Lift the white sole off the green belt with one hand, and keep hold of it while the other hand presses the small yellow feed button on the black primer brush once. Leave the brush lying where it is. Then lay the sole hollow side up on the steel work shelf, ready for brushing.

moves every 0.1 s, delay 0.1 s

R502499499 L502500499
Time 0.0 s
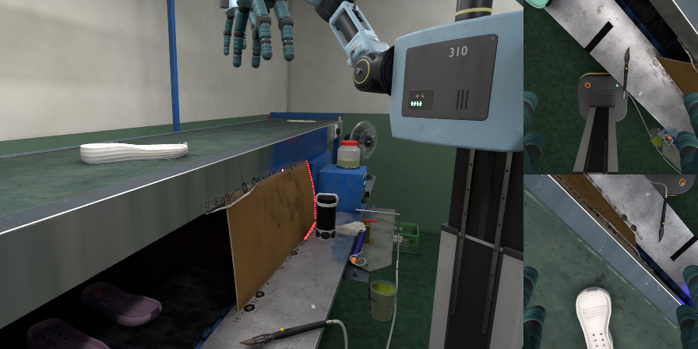C512 R484469490500600500540500408112t519434631i519566631m481566631r481434631e551433523 L498485404500600500460500592112t519566631i519434631m481434631r481566631e565445369

R498501499500500501500 L503505500501500501500
R493505497499500502500e489508504 L505513502502501502500
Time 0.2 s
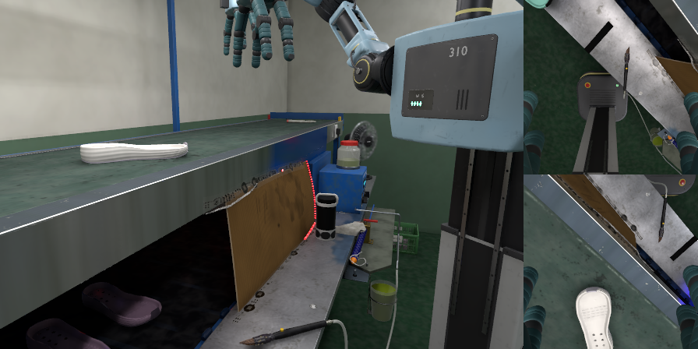C512 R484469490500600500540500408112t519434631i519566631m481566631r481434631e551433523 L498485404500600500460500592112t519566631i519434631m481434631r481566631e565445369

R482512495498499504500e483511504 L508527505503502504500
R471520491497498506500e478512502 L512542509505504505500
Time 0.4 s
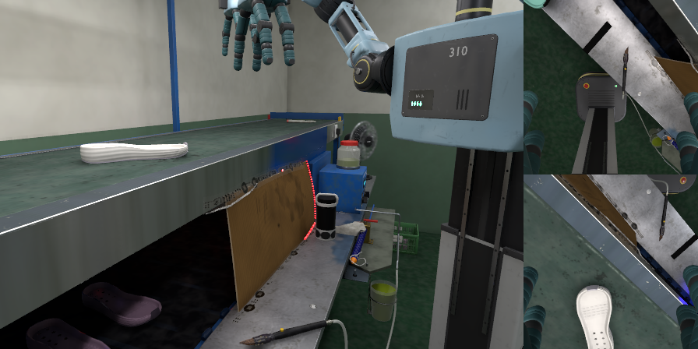C512 R483470490499600499540500409112t519434631i519566631m481566631r481434631e551434523 L498487404499600501460499592112t519566631i519434631m481434631r481566631e565445368

R461526490496498507500 L514555511506505507500
R455530488496498508500 L516561512507505507500
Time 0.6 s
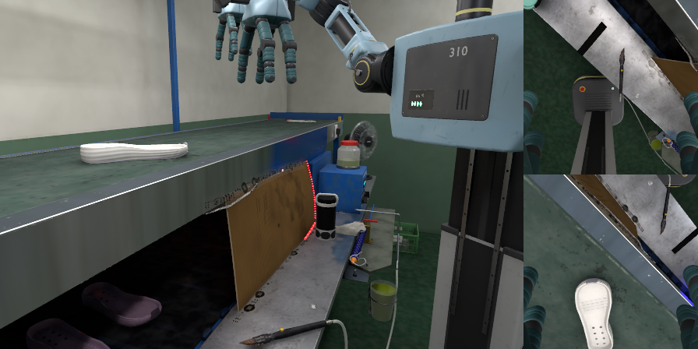C512 R477474489496600498542500409112t519434631i519566631m481566631r481434631e547436523 L500495406496600504462495593112t519566631i519434631m481434631r481566631e566444364

R453531487495498509500 L517563513508505508500
R453531487496497510500 L517563513508505508500
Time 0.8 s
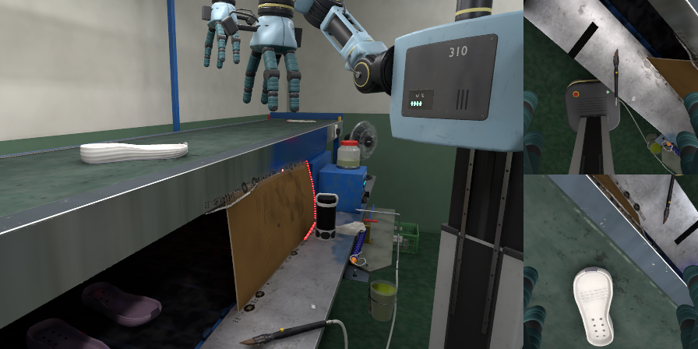C512 R469479487492600495543499410112t519434631i519566631m481566631r481434631e543437522 L502505408492599507465490593112t519566631i519434631m481434631r481566631e567445358

R453531488495498511500 L517563514508506508500e498512483
R453531488495498511500 L517563514508506508500
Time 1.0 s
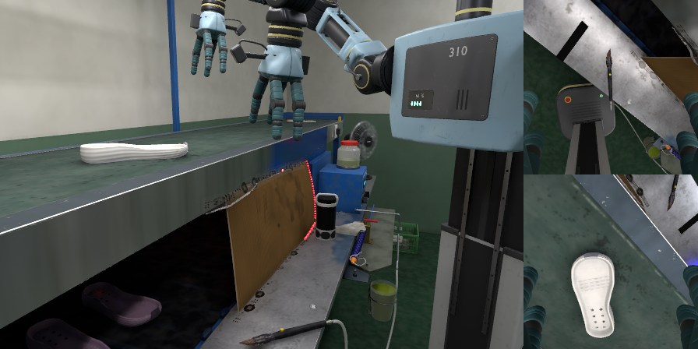C512 R461484484487599493544499410112t519434631i519566631m481566631r481434631e539439521 L504516411487598512469484594112t519566631i519434631m481434631r481566631e567447354

R452531488495498510500 L517563514508505508500
R452531488495497510500 L517564514508505508500
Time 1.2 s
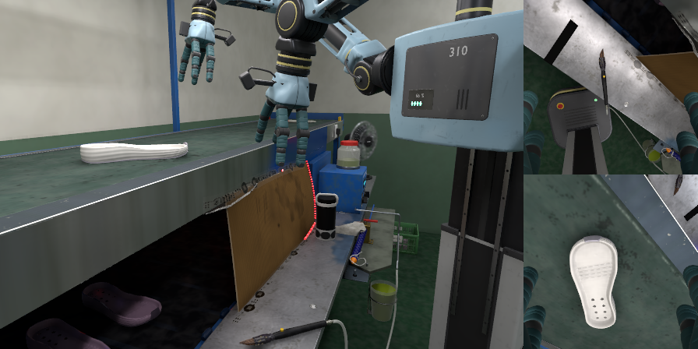C512 R453490482482598490545499411112t519434631i519566631m481566631r481434631e535441519 L506527413483597517473479594112t519566631i519434631m481434631r481566631e566449352

R452531487495497510500 L516564513508505508500
R452531488496498511500 L516564513508506508500
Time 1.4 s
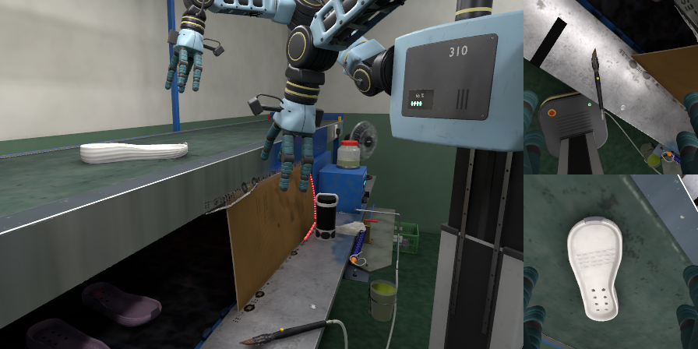C512 R445495481478597487547498412112t519434631i519566631m481566631r481434631e530443517 L509537416479595522476474594112t519566631i519434631m481434631r481566631e565451351

R452531488496498511500 L516564513508505508500e486513518
R452531488495498511500 L516564512507505508500e484516522
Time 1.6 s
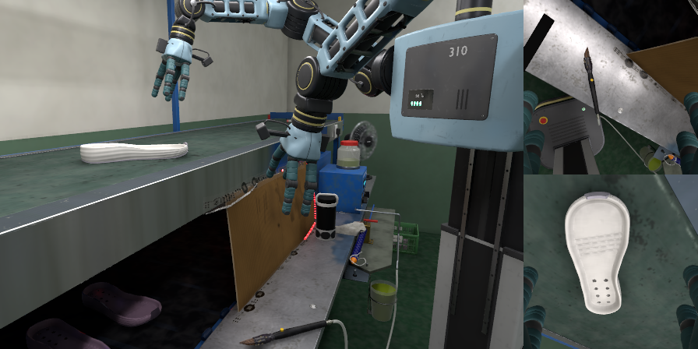C512 R436500479473595484548499412112t519434631i519566631m481566631r481434631e525446514 L511548418476593527481468593112t519566631i519434631m481434631r481566631e563454351

R455529488495498510500 L516561512507505508500e482529515
R460526489496498509500 L515556512506505507500e483546497
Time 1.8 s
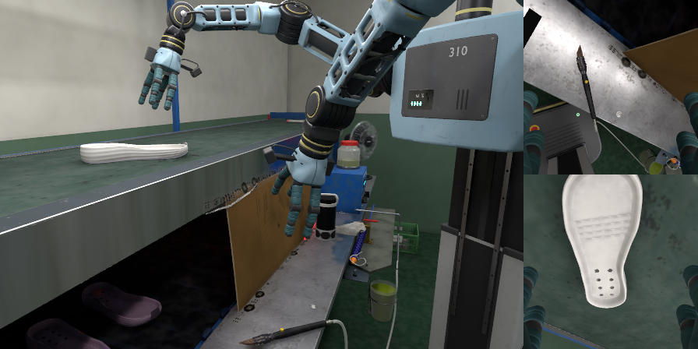C512 R428505477468593481549499413112t519434631i519566631m481566631r481434631e520450510 L513559420473591531485464592112t519566631i519434631m481434631r481566631e561456355

R468520491497498507500 L513546510506504506500e488551485
R478514492498499506500 L509533506504503505500e493545484
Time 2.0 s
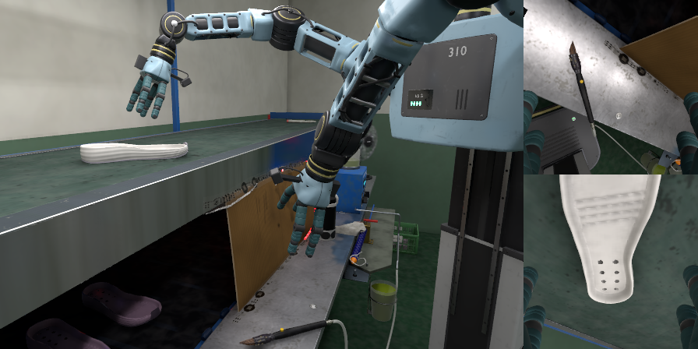C512 R421510475465591479550499413112t519434631i519566631m481566631r481434631e516454507 L516568423471589535489460591112t519566631i519434631m481434631r481566631e558463356

R488508495 L506520503e497530489
R496503498499500503500 Le498515497
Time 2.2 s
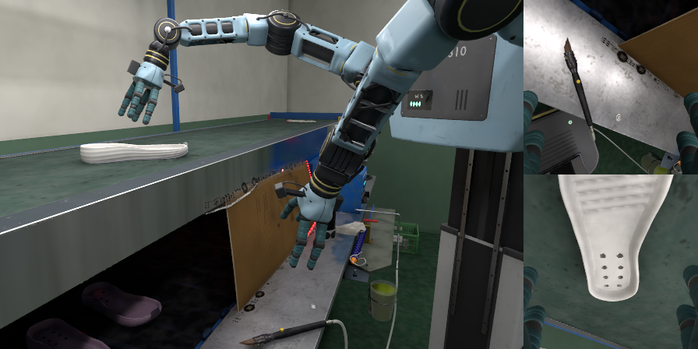C512 R417512474462590478551500414112t519434631i519566631m481566631r481434631e513457504 L517574424469587538491457590112t519566631i519434631m481434631r481566631e556471353

hold
hold
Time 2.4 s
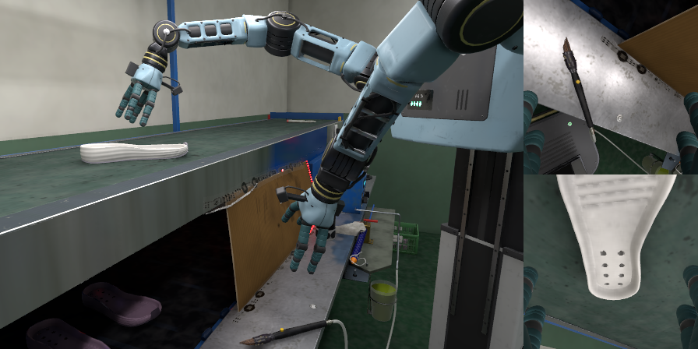C512 R416513474461589477551500414112t519434631i519566631m481566631r481434631e513458504 L517575424469587538492457590112t519566631i519434631m481434631r481566631e556475351

R502499499
hold
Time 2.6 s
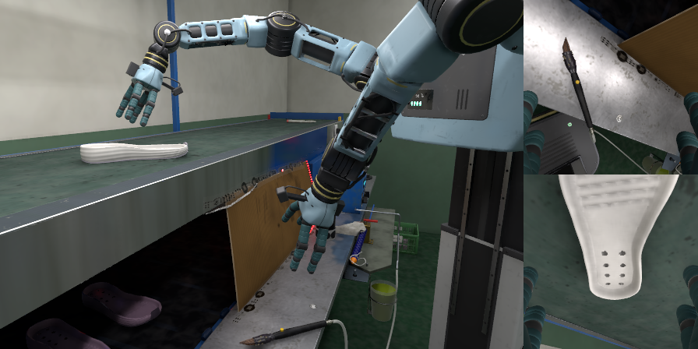C512 R416513474461589477551500414112t519434631i519566631m481566631r481434631e513458504 L517575424468587538492457590112t519566631i519434631m481434631r481566631e556475352

hold
hold
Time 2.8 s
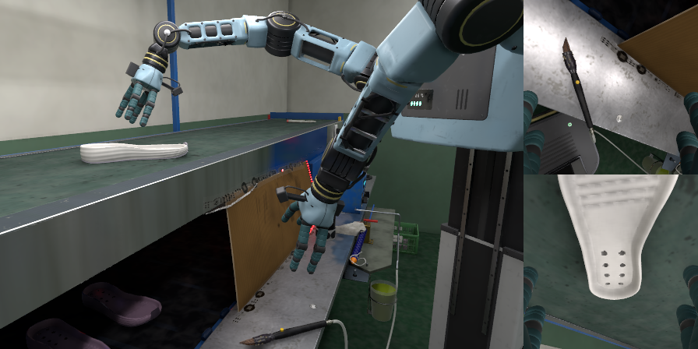C512 R416513474461589477551500414112t519434631i519566631m481566631r481434631e513458504 L517575424468587538492457590112t519566631i519434631m481434631r481566631e556475351

R503498499 L502499499
R504497499 L503499499
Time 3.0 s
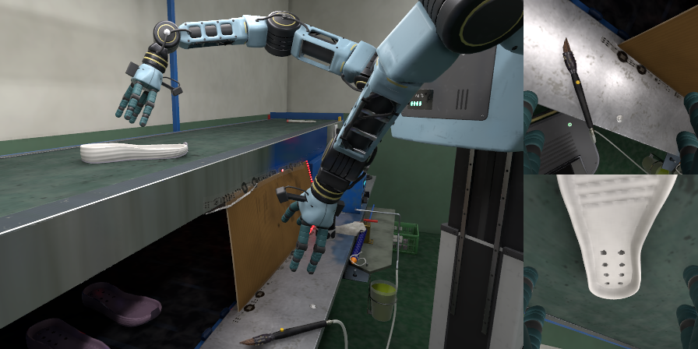C512 R416513474461589477551500414112t519434631i519566631m481566631r481434631e513458504 L517575424468587538492457590112t519566631i519434631m481434631r481566631e556475351

hold
hold
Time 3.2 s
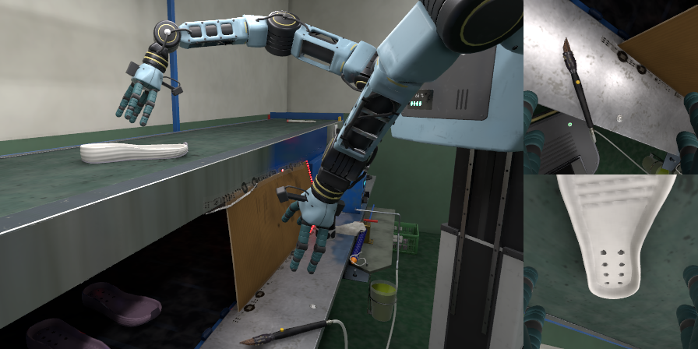C512 R416513474461589477551500414112t519434631i519566631m481566631r481434631e513458504 L517575424468587538492457590112t519566631i519434631m481434631r481566631e556475351

hold
hold
R500507498
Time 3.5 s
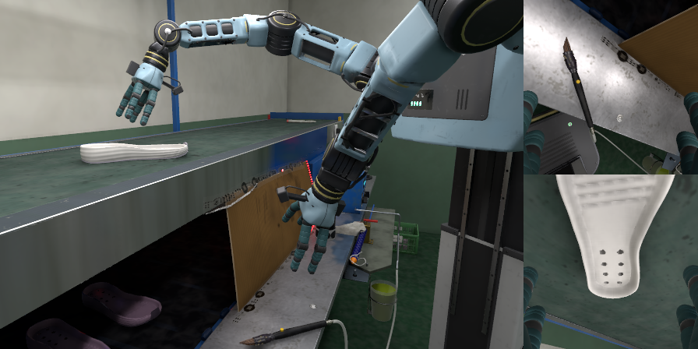C512 R416513473461589477551500414112t519434631i519566631m481566631r481434631e513458504 L518575424468587538492457590112t519566631i519434631m481434631r481566631e556475351

R498516497
R494528495500501500500
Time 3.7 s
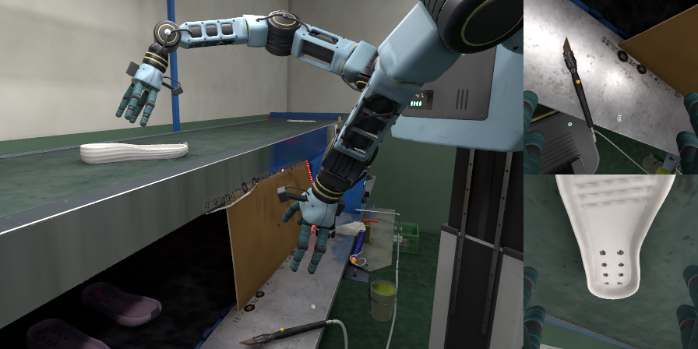C512 R416514473461589477551500414112t519434631i519566631m481566631r481434631e513458504 L518575424468587538492457590112t519566631i519434631m481434631r481566631e556475351

R492536494
R493539494
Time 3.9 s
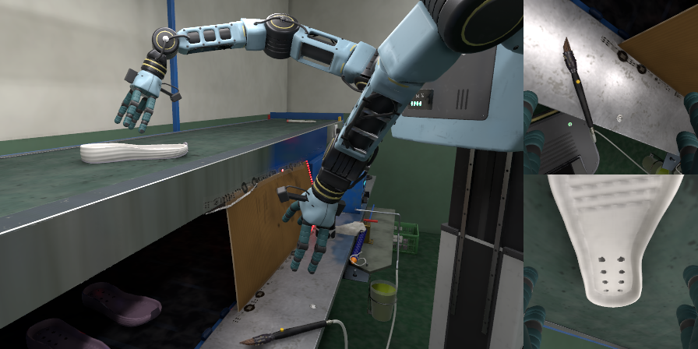C512 R415519473461589477550500414112t519434631i519566631m481566631r481434631e511460503 L518575424468587538492457590112t519566631i519434631m481434631r481566631e556475351

R495536495500500500500
R498529497
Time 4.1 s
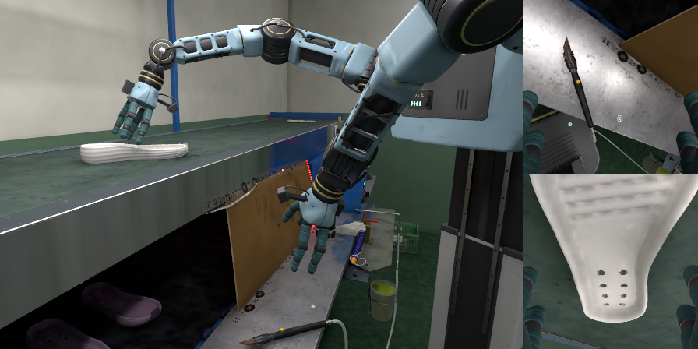C512 R413526471461589477550500413112t519434631i519566631m481566631r481434631e510463501 L518575424468587538492457590112t519566631i519434631m481434631r481566631e556475351

R500521499
R501512499
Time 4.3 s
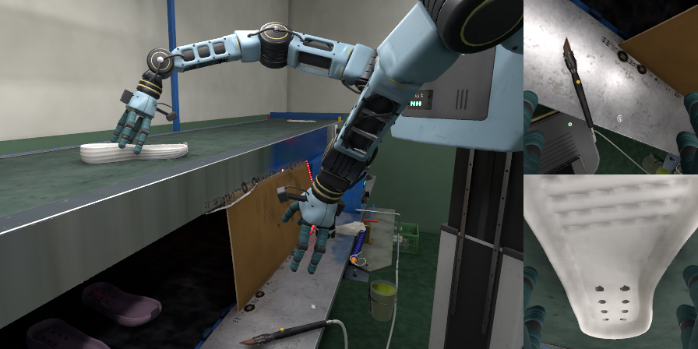C512 R412531471461589477550500413112t519434631i519566631m481566631r481434631e508466500 L518575424468587538492457590112t519566631i519434631m481434631r481566631e556475351

R502505499
hold
